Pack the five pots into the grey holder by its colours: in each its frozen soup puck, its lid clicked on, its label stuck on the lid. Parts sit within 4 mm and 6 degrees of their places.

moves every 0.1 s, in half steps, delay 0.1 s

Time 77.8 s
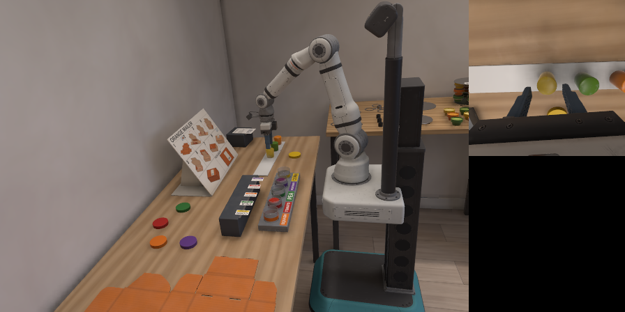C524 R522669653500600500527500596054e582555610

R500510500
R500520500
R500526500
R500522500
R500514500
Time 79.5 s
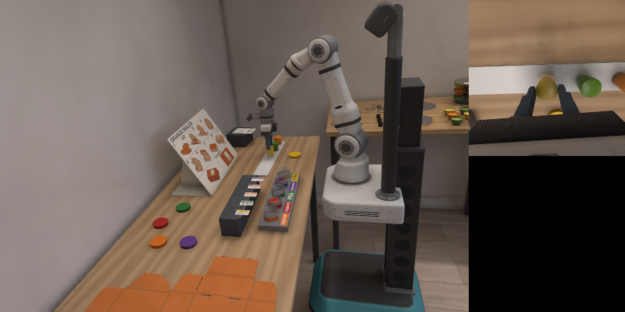C524 R522670653500600500527500596039e581556610

R505420463
R508440434
R510468410
R513488397
R516498391
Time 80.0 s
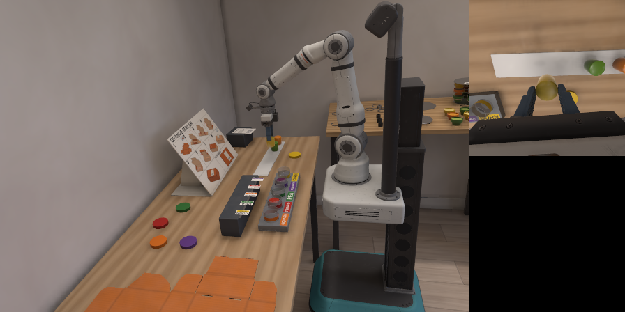C524 R523655639500600500527500596039e593552600

R514500389
R514500389
R514500389
R514500389
R514502389
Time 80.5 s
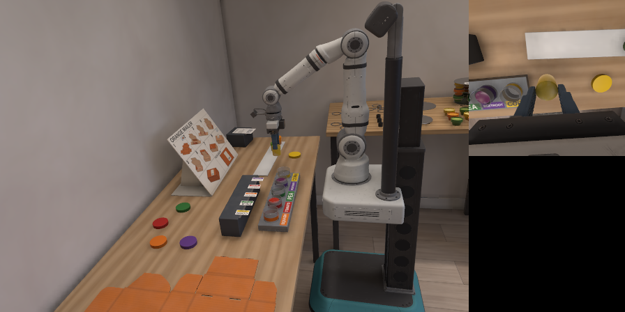C524 R527655610500600501527499596039e606552593

R513504391
R511508400
R508516428
R505520460
R501516483
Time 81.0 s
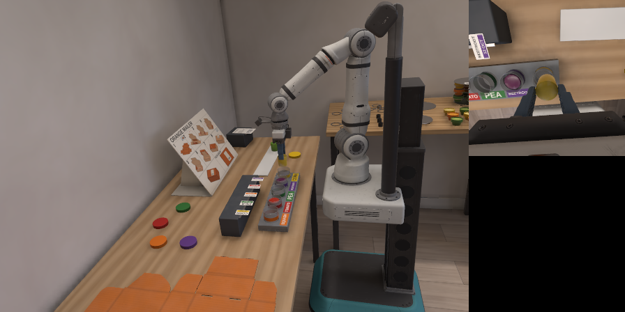C524 R530657587500600500527500596039e610552595

hold
hold
hold
R500510500
R500524500
R500538500
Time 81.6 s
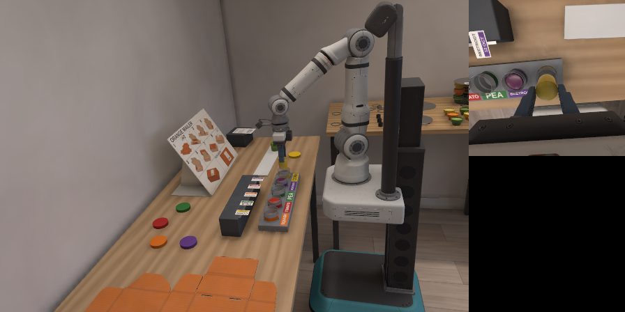C524 R530659586500600500527500596039e609552595

R499544502
R500540500
R500530500
R502518501
R500508500500500500510
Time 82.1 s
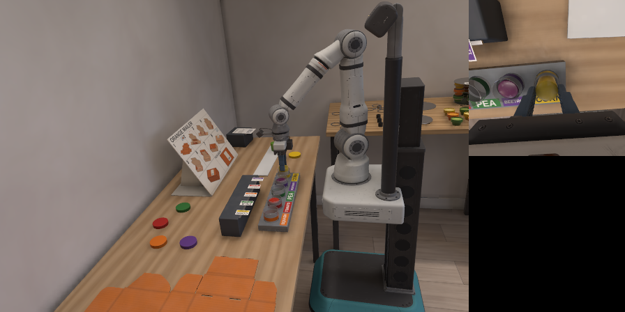C524 R530669586500600500527500596039e602552594

R500502500500500500507
hold
hold
hold
hold
R499486507
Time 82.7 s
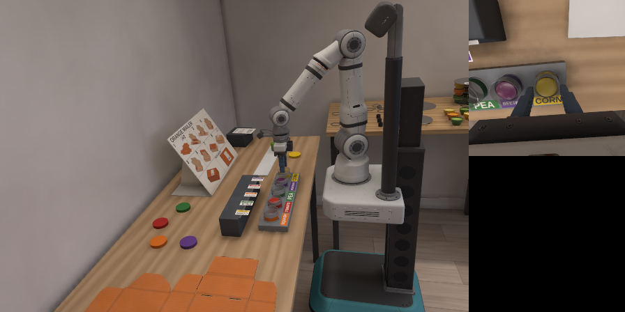C524 R530670586500600500527500596046e601552594

R499472520
R499470554
R499480588500500500508
R500490609
R499496617
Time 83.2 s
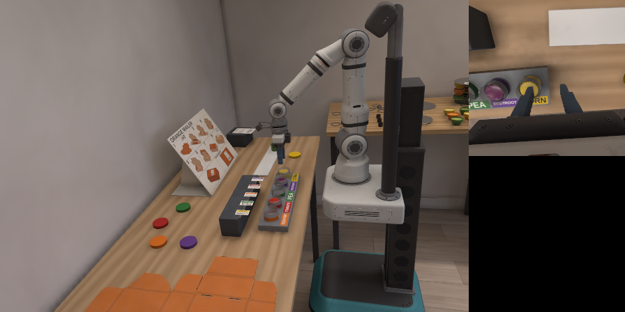C524 R530665599500600499527501596046e605552594

R499500619
R499502619
R499500619
R501500618
R499500619
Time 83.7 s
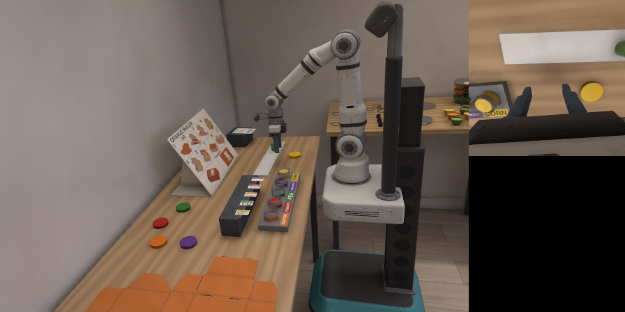C524 R530664626500600499527501596054e599552596

R499502619
R499502619
R499502619
R500506615
R500514607
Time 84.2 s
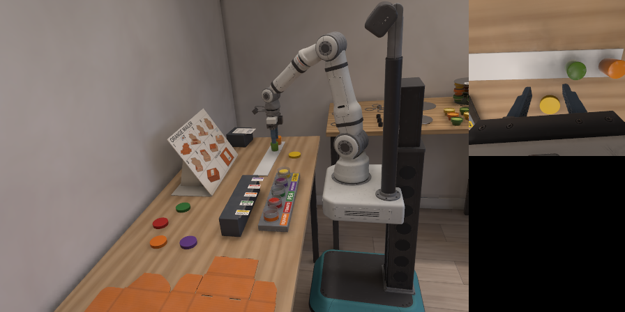C524 R529664659500600499527501596054e588554607

R498524574
R499528541
R500520516
hold
hold
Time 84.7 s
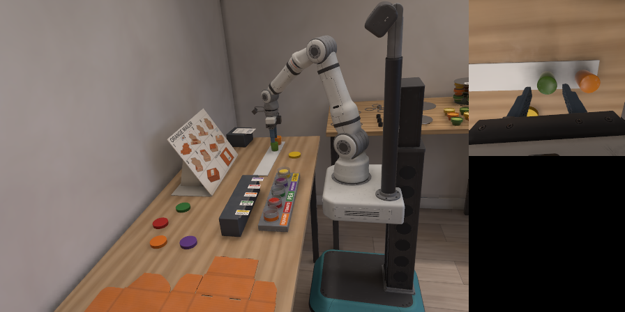C524 R529670673500600500527501596054e581557618

hold
R498508499
R500518500
R500524500
R500522500
R500514500
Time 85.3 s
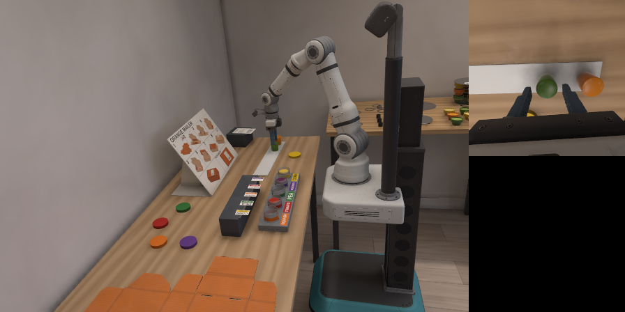C524 R529673673500600500527500596054e580558619

hold
hold
R501500498500500500482
hold
hold
hold
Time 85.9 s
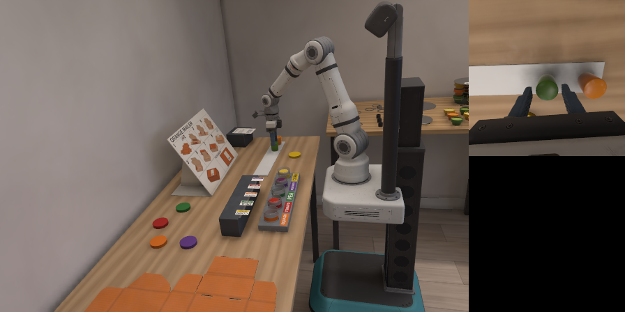C524 R529674672500600500527500596047e579558620

hold
hold
R500498500500500500496
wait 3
R500484500
R500464500
R500432500
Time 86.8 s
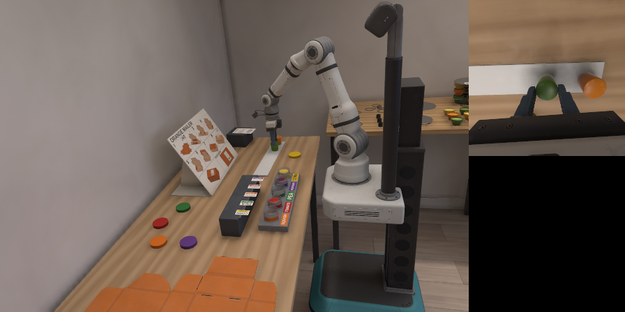C524 R529673672500600500527500596039e579558619

R499410494
R497410472
R495428444
R491458414
R491484396
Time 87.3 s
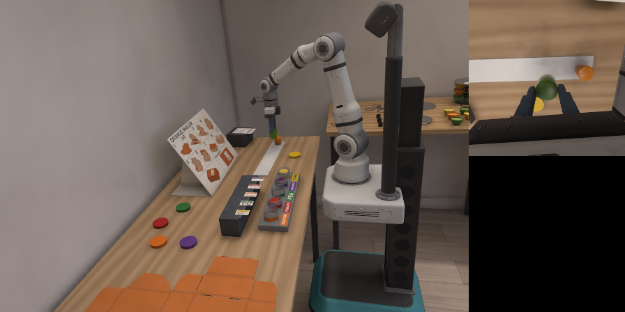C524 R529654667500600500527500596039e588554609

R491498389
R490500387
R490500387
R491500386
R491500386
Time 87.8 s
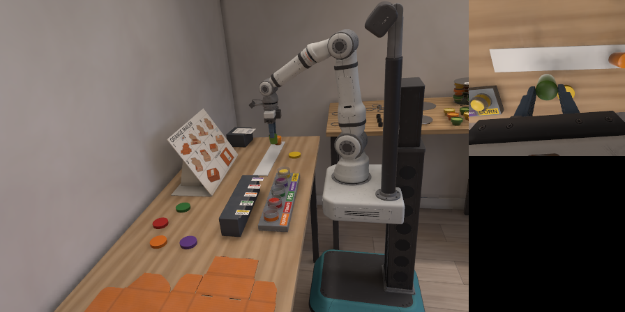C524 R527652642500600501527500596039e598552597

R491500386
R488500386
R488500386
R490502385
R491502386
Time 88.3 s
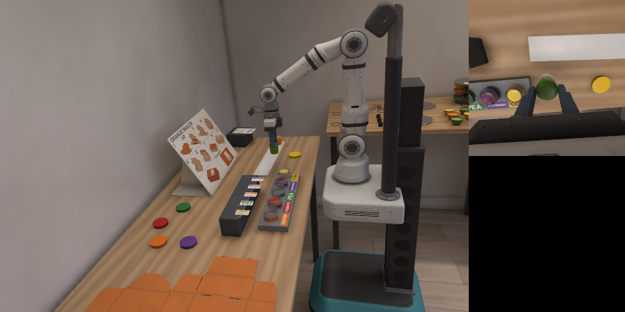C524 R524652610500600501527499596039e605552593

R491500386
R490500385
R490500385
R488502386
R488502386
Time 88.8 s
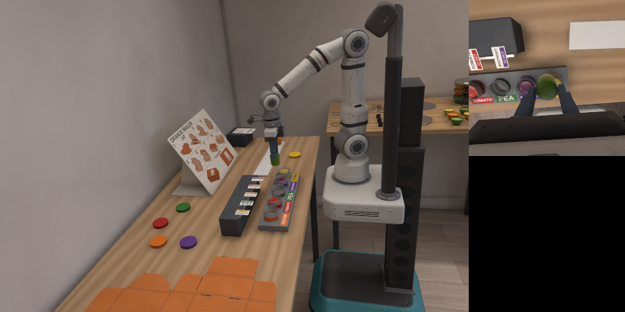C524 R522652581500600501527499596039e603552594

R488502386
R492510391
R493520403
R494528435
R494530466
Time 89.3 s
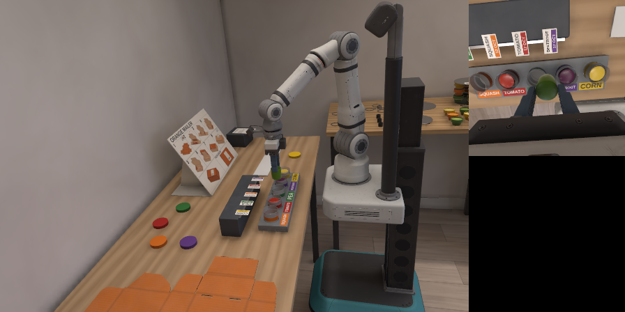C524 R520654554500600501527499596039e593552589

R498522490
hold
hold
hold
R500512500
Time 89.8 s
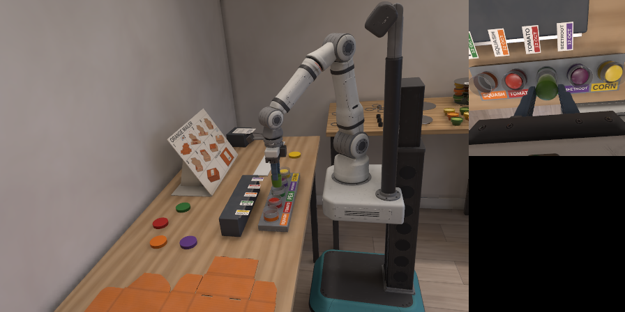C524 R519658549500600500527500596039e590553587

R501524498
R501538498
R503542500
R503540500
R501532498
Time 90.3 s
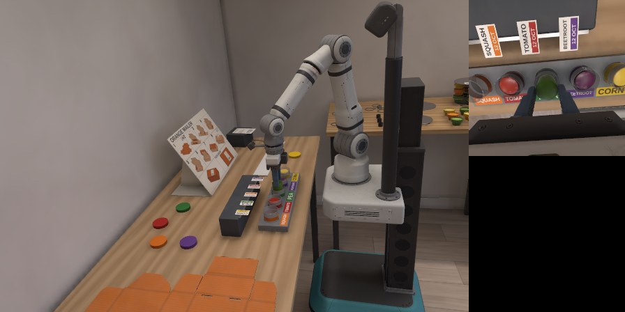C524 R520665549500600500527500596039e586554585

R501520498
R500510500500500500510
R502502501500500500507
hold
hold
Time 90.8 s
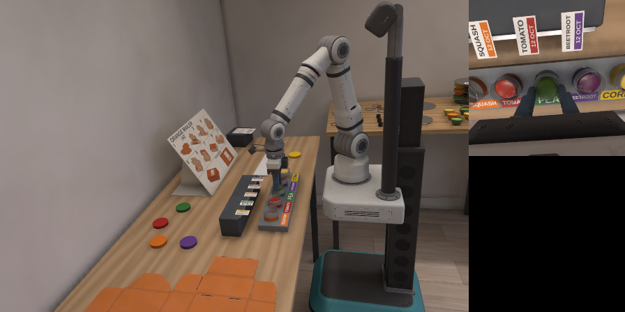C524 R520670549500600500527500596044e584554584

hold
hold
R499484502
R501468508
R503458537
R508464572500500500508
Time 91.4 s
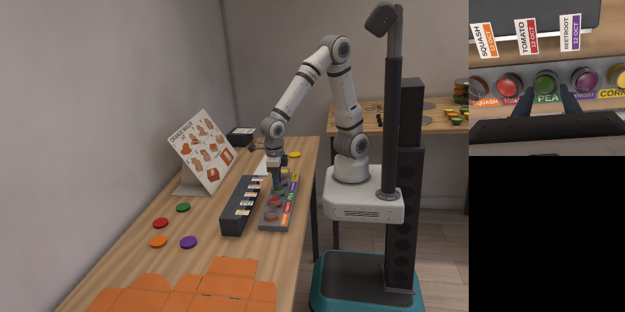C524 R520667550500600500527500596046e586554585

R510478600
R513492612
R513498618
R514500621
R514500621
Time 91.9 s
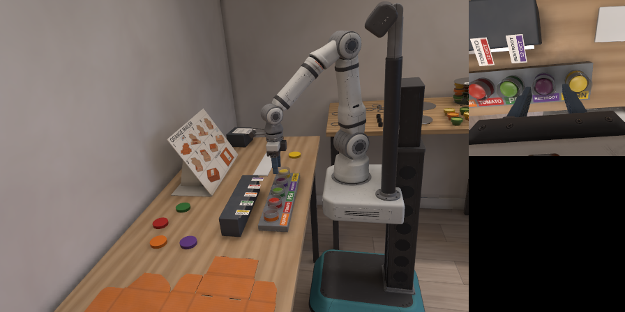C524 R523662574500600499527501596054e597552593

R514500621
R514500621
R515500622
R514500621
R512500622
